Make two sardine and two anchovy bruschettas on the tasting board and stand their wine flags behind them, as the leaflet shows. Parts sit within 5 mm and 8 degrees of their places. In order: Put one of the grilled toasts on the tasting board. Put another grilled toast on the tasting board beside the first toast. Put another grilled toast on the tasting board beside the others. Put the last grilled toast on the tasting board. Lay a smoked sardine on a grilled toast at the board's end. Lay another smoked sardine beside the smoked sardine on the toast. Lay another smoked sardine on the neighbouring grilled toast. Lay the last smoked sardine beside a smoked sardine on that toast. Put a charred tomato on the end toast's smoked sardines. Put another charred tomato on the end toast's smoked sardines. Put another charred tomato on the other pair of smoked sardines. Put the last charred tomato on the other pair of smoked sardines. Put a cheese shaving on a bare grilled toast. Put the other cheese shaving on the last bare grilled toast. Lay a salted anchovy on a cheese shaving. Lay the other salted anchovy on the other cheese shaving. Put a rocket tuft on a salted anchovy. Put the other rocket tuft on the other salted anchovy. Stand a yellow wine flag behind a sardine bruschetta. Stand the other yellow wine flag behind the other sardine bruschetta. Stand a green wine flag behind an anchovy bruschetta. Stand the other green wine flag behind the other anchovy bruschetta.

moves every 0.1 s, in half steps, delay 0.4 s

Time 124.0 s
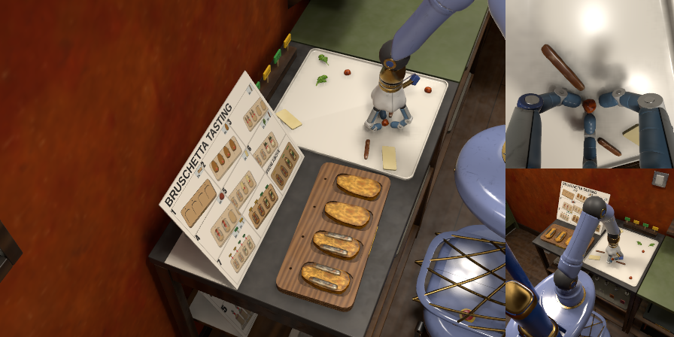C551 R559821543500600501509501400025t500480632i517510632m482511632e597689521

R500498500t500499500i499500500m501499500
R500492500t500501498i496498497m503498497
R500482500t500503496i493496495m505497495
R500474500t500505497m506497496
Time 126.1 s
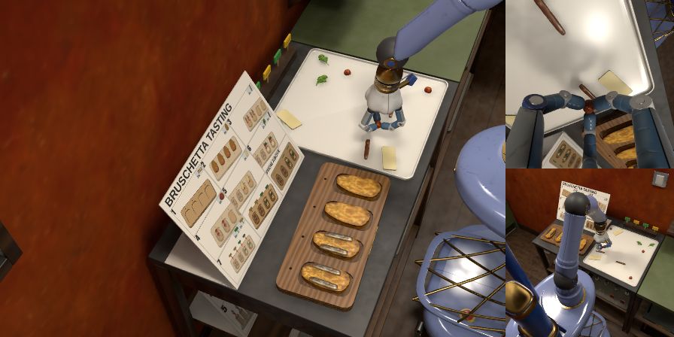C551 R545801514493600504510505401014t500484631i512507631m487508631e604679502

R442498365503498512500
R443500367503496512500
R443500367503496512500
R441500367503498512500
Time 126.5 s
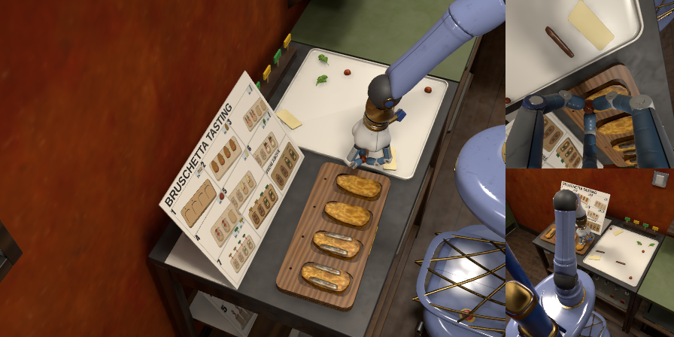C551 R532801486485599507512509401014t500484631i512507631m487508631e598681489

R441500367504498510500
R443504367502498510500
R445510373502498510500
R452524393501498509500
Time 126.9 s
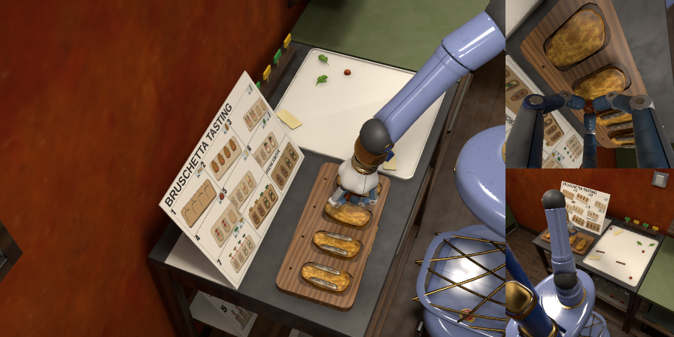C551 R521801461478597509513512402014t500484631i512507631m487508631e592687474

R463538419501498507500
R479542456
R491536485
R497520501
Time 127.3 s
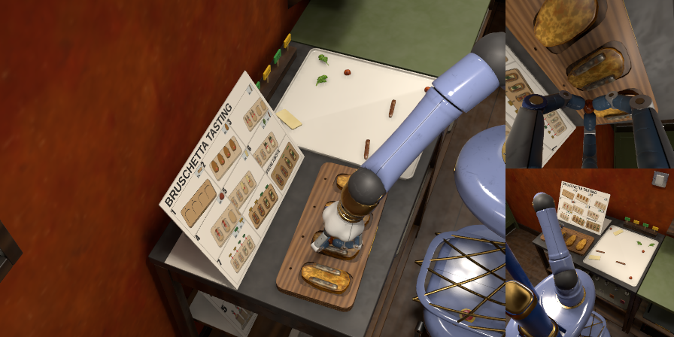C551 R509802434472595512513516402014t500484631i512507631m487508631e584698459

R498508504
hold
hold
Rt500503499i495496496
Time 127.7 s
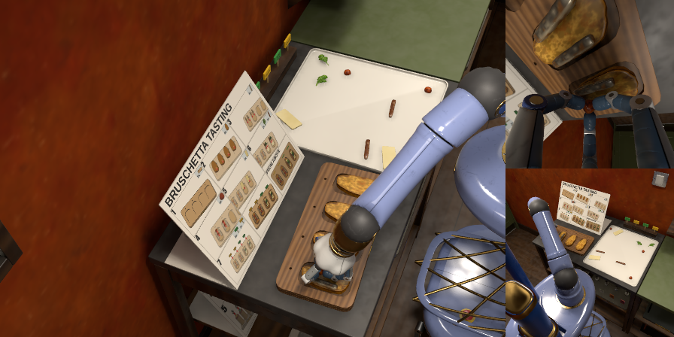C551 R505810425470595512514517402014t500484631i512507631m487508631e581705454

hold
hold
Rt500502499i497498498m503499498
R499500502t500500499i499500500m500501500
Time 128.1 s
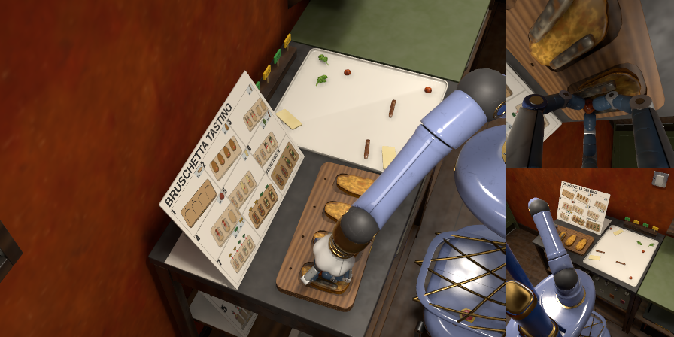C551 R505811426470595512514517402014t500484631i512507631m487508631e581705454

Rt500499500i501501500m499501500
R499498502t500498500i502501500m498501500
R499488502
R502476505
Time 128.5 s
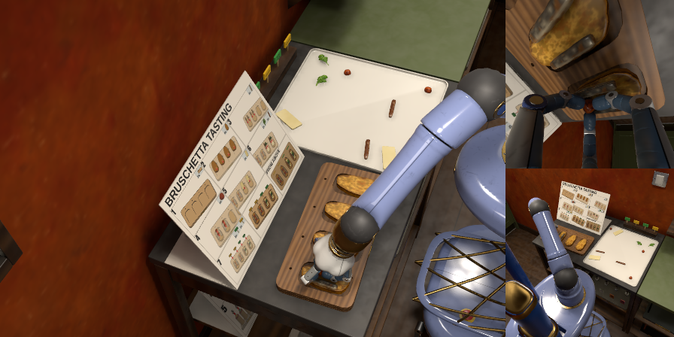C551 R505811426470595512514517402015t500483632i512506632m487508631e581705454

R513462521498502499500i502502500
R526456541498504499500t500500501i502502501m499500501
R542464574496510498500i502502501e540442539
R557480600495516496500m499501501
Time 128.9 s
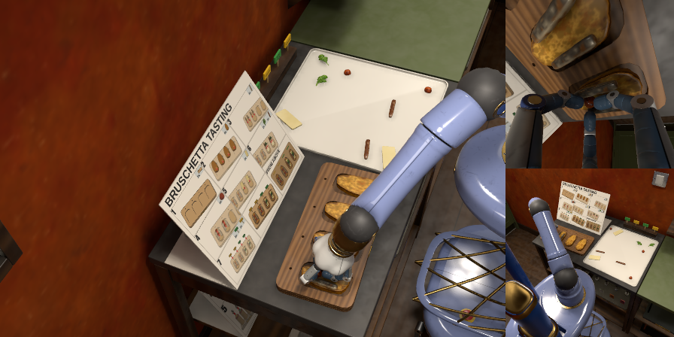C551 R505809426470595512514517402018t500481632i514507632m485509632e582704455

R567490618492520494500
R570498621492522494500i501500500
R572502622492526494500
R570502621492528492500
